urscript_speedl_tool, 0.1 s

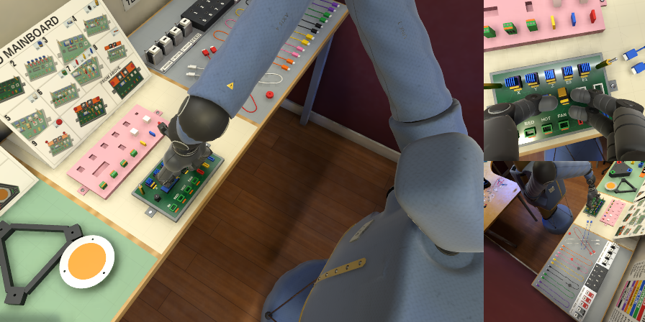R -135 847 490, -16 96 22, 73 -4 68, 18, tips 0 -22 158, 15 19 160, -15 18 159. Base. Camera 1618, 2 85 52, 100 -3 0

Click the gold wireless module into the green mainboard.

speedl(in_tool([0.008, 0.002, -0.032, 0.00, 0.00, 0.00]), a=5)
rq_move(222)
set_thumb([0.000, 0.000, 0.000])
set_index([0.000, 0.000, 0.000])
set_middle([0.000, 0.000, 0.000])
set_base([0.000, 0.000, 0.00])
